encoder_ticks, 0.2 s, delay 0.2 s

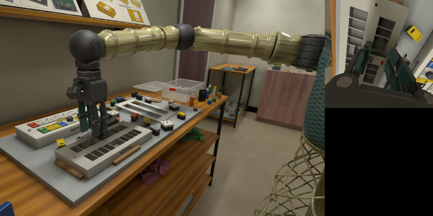R joints 95 34 81 77 96 85 0, 894 -180 875, -1 -1 -100, 68 -73 0, 41. Torso joints 567. Base. Camera 841 389 1138, -26 -91 -34, -97 25 5
3129,2430,2966,2928,3136,3017,2053,41,567,0,0,2048

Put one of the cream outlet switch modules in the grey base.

3129,2433,2966,2934,3136,3016,2055,32,567,0,0,2048
